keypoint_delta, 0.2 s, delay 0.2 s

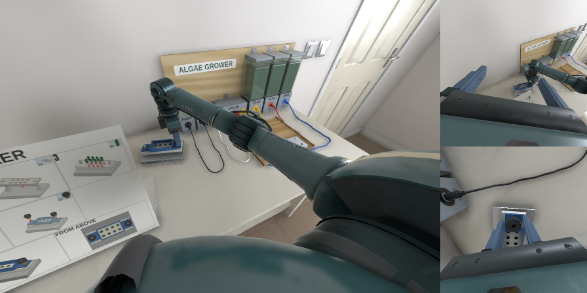R -178 396 460, 1 100 0, 43 0 -90, 38. L -325 -32 186, 5 35 94, 95 26 -15, 110. Base. Head -26 43. Camera 1328, 0 69 73, 100 0 0

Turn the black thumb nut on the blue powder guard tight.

R500500499473500461528500542 L500500500
